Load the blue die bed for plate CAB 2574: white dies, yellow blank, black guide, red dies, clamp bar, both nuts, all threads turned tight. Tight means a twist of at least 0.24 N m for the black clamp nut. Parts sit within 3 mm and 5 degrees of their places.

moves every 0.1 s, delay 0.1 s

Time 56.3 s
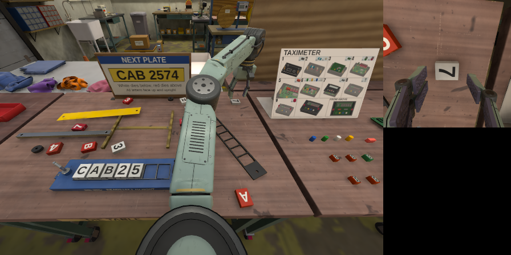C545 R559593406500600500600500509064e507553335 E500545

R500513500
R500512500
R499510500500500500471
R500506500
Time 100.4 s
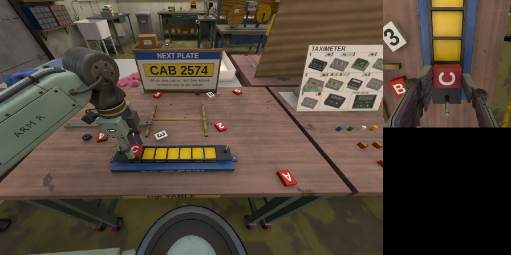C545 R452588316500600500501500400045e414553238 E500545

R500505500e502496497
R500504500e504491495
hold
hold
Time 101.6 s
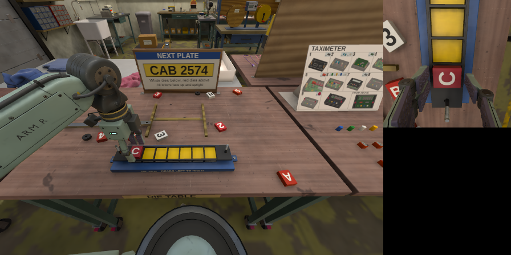C545 R452590316500600500502500400060e415551236 E500545

R504474499e505486503
R510467499e507480505
R525474497e508478507
R540486494e505485515
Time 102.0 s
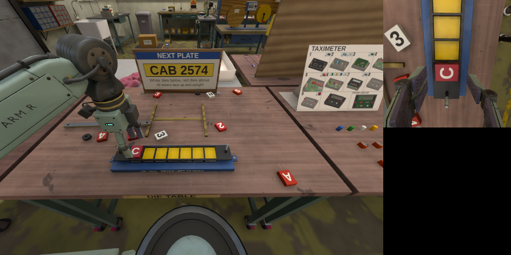C545 R454581315500600500501500400064e416546238 E500545

R556496492500499500500e501493527
R566499491e499498542
R570501490500498500500e502499554
R571501489e507497562
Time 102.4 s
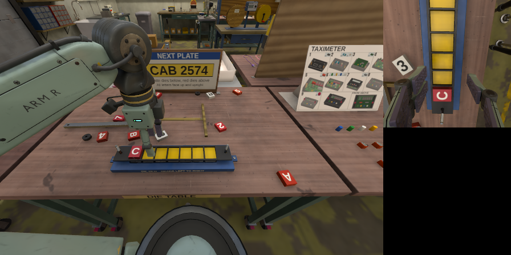C545 R475577313499600501502501400064e418542248 E500545

R572501489499498499500e516488562
R571501489499497499500e524485566
R571501489500496499500e533492576
R572500490500497499500e543499585
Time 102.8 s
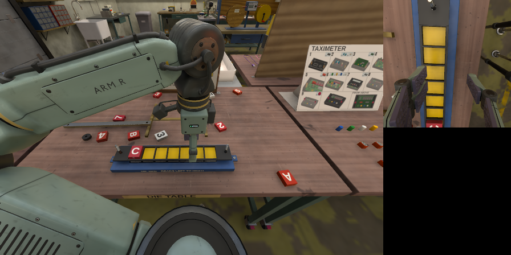C545 R503577308499600500506500400064e424537273 E500545

R572500490500497499500e555503585
R572500490500497499500e565505580
R572501489e573505569
R572502490500498499500e578504556
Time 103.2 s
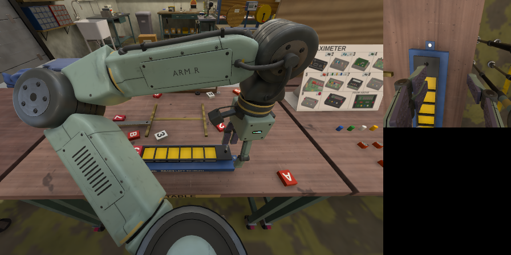C545 R532577304498600500510501400064e445536306 E500545

R573506489500498499500e582508548
R570513490500498499500e577506534
R561526491e566514526
R548534493500499498500e551521520
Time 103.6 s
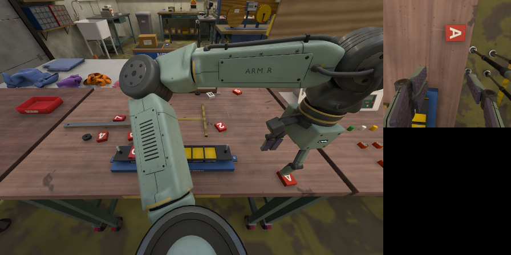C545 R561579300498600500512500401064e478538326 E500545

R532531496e533520514
R517520498e515511507
R506510500
R502504500
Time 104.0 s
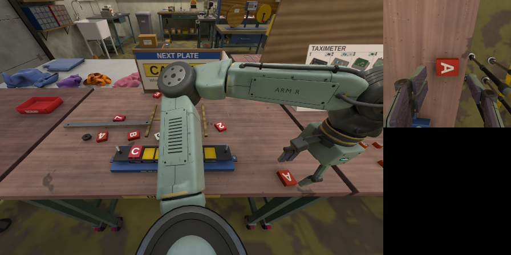C545 R575590298499600500513500401064e493544331 E500545

hold
hold
R500506500
R500512500500499500500
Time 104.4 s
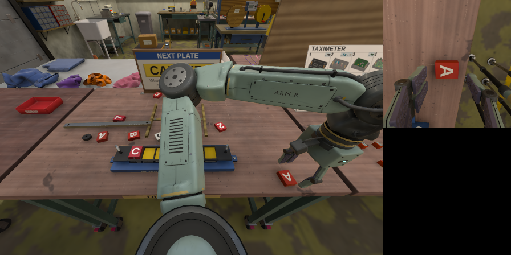C545 R575591298500600500513500401064e493545332 E500545

R500516500
R500515500
R500513500
R500509500500500500471
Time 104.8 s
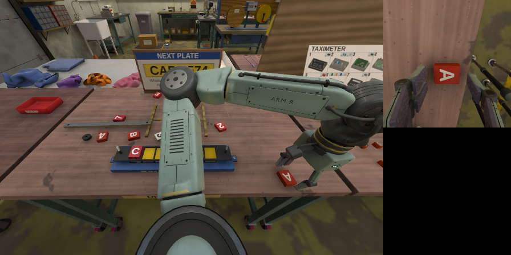C545 R575597298500600500514500401064e493547333 E500545

R500505500
R500503500
hold
hold
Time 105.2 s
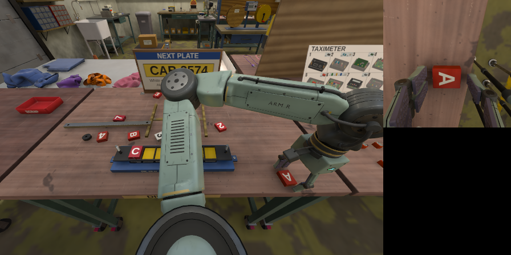C545 R575600298500600500514500401064e493548333 E500545

hold
hold
hold
hold
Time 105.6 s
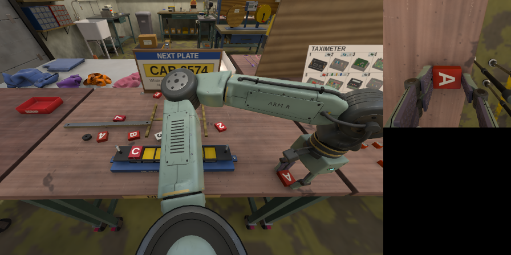C545 R575600298500600500514500401046e493548333 E500545

R500494500
R499487500500499500500
R497473501500496500500e496485493
R492463502500491500500e491479490
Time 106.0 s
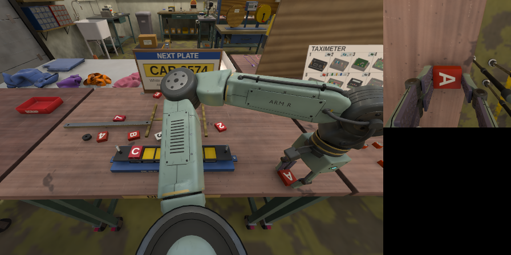C545 R575597298500600500514500401045e493548333 E500545

R480465503500480500500e477478487
R467476505500468500500e465491490
R452489508500459500500e449502490
R442496510500455501500
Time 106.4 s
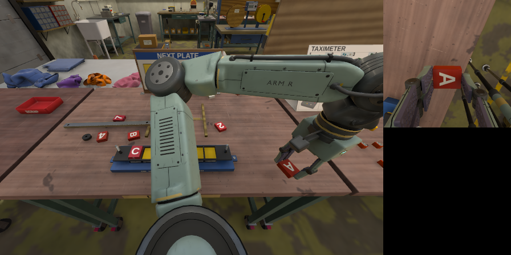C545 R568584299500600500540500408045e484540329 E500545

R434500511499452501500
R432500511499451501500
R432501511500452501500
R433501511500452501500
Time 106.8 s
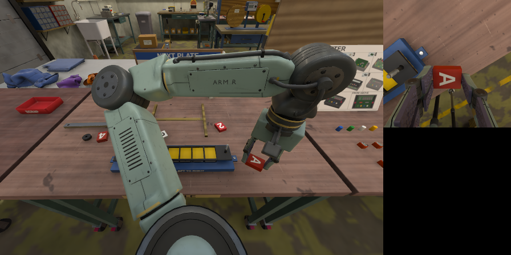C545 R543583303500600500587499451045e456542318 E500545

R432501510500452501500e434506435
R432500511500452500500
R431500511499452501500
R433500511499452501500
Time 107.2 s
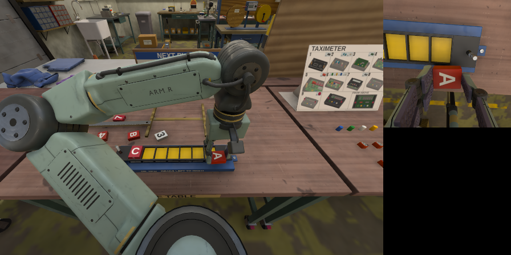C545 R516583307501600500599499516045e429545293 E500545

R434500511500453501500e473500423
R433500511500453501500e482496423
R433500511500452501500
R437501511500453501500
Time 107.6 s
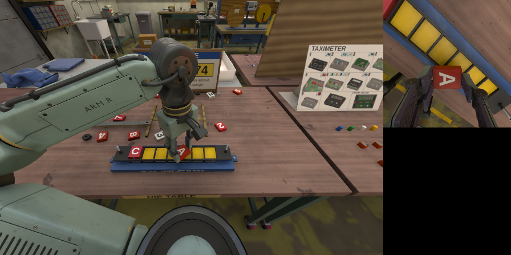C545 R488583312501600499567500574045e416547262 E500545

R445500509500456501500
R457500507501461501500
R474503505501474501500
R486506503500485501500
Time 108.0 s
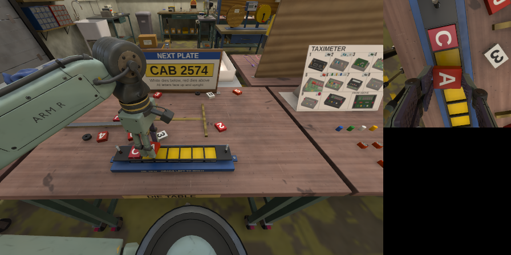C545 R466583315502600500512500599045e416546244 E500545

R495505501500494501500
R498502501
hold
hold
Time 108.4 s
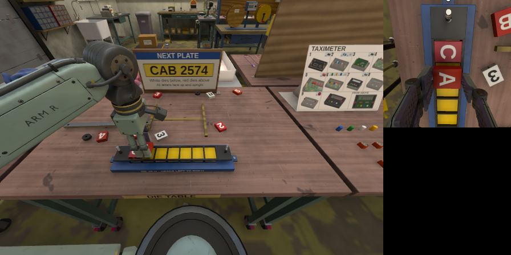C545 R462585316500600500498500600045e416545241 E500545

hold
R501503500
R502506500
R502509500500501500500
R501508500e500501499
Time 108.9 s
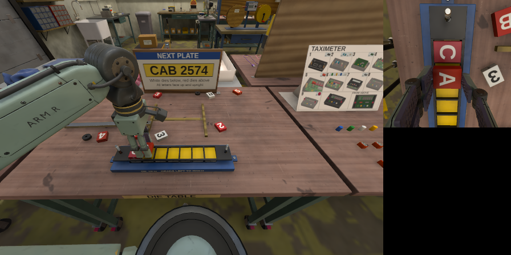C545 R463586316500600500498500600045e416546241 E500545

R500507500
R500506500
R500505500
R500504500
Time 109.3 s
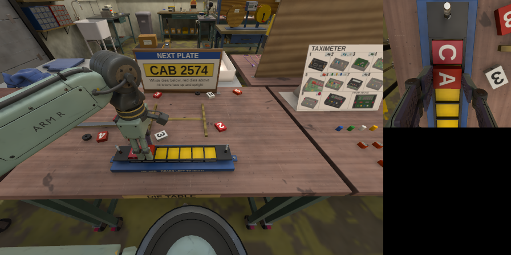C545 R463589316500600500499500600045e416547241 E500545

hold
hold
hold
R500500500500500500511
hold
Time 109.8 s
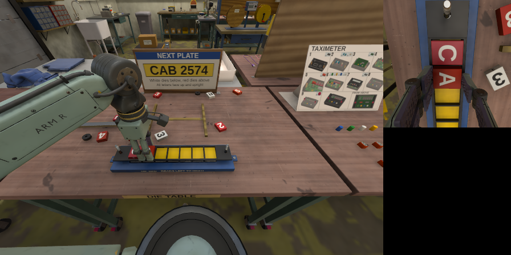C545 R463590316500600500499500600045e416547241 E500545

hold
hold
hold
hold
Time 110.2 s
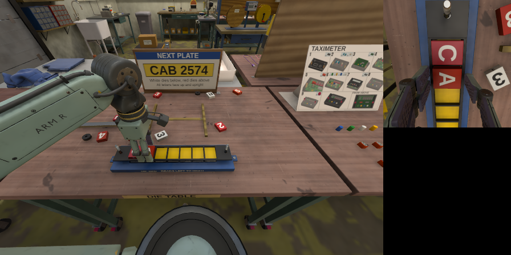C545 R463590316500600500499500600056e416547241 E500545

R500497500
R500492500
R499488501500502500500
R498488503500505500500
R493491509500513500500
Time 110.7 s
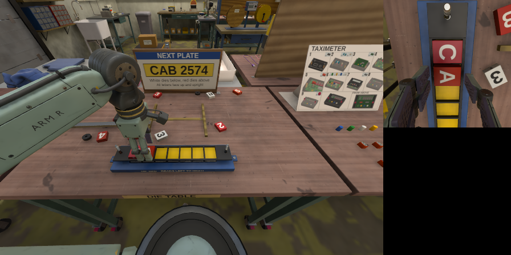C545 R463587316500600500500500600056e416546241 E500545

R487496516500524500500
R478500525500534500500e496509519
R471501534500541500500e498504520
R466500538500544500500e502496521
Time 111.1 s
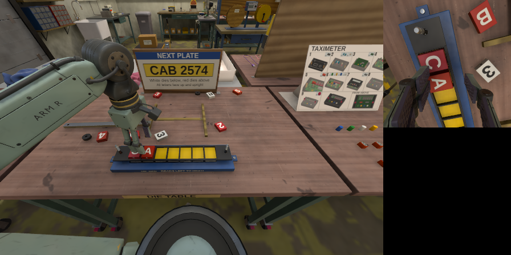C545 R458585322501600500530500595056e414550247 E500545

R465500540500545500500e500504526
R468504536501543501500e501503523
R474511530501539501500e500504518
R482514520501530501500e499506511
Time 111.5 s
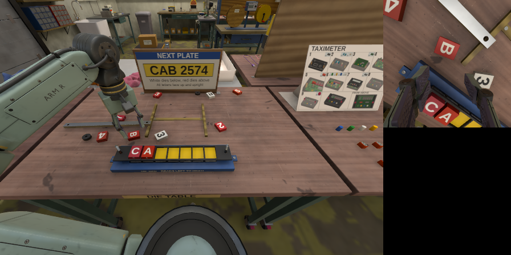C545 R445586337501600499580500561056e414551256 E500545

R491514511501518501500e498508506
R496510505501509501500
R498505502
hold
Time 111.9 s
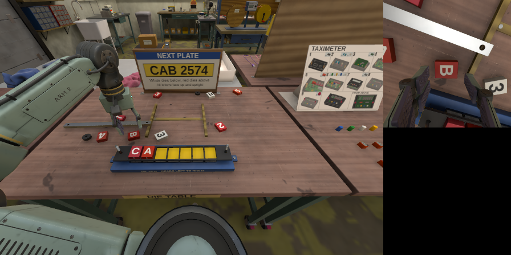C545 R439591343500600499594500534056e414553260 E500545

R500500500500500500500
hold
R500503500
R500509499
R500513499
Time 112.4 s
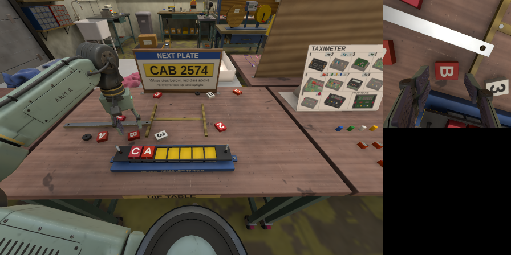C545 R439592343500600500594500533056e414554260 E500545

R500514499
R500513499
R500511500
R500508500500500500479
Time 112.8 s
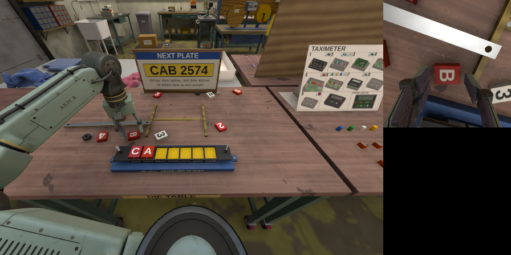C545 R439597343500600500594500533056e413557259 E500545

R500505500
hold
hold
hold
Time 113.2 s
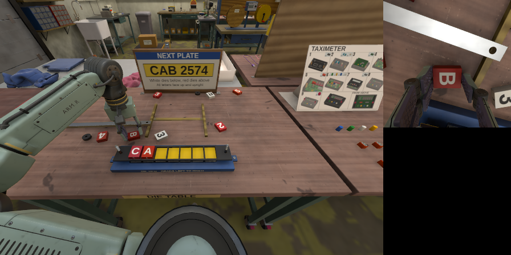C545 R439599343500600500594500533046e412558259 E500545

hold
hold
R501495500
R501487500500499500500e502492500
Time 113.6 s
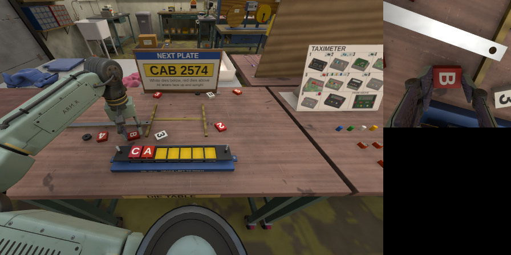C545 R439599343500600500594500533045e412558259 E500545

R502474499500497500500e505483500
R505464496500492500500e507477499
R515465488500482500500e507475493
R525475480500471500500e508474486
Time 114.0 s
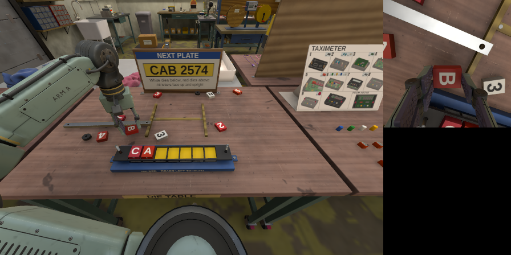C545 R441588342500600500591500541045e414552259 E500545

R537487471500462500500
R545495464500457500500e505486479
R549499461500455499500e500498485
R549501461500454499500e500498487
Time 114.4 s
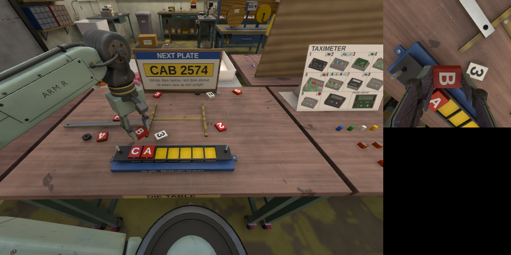C545 R456583329499600501558500582045e417543252 E500545

R542501467499458498500e501498492
R532501474499464499500e500500497
R520503484499476499500e497505501
R511506491500486499500e497507503
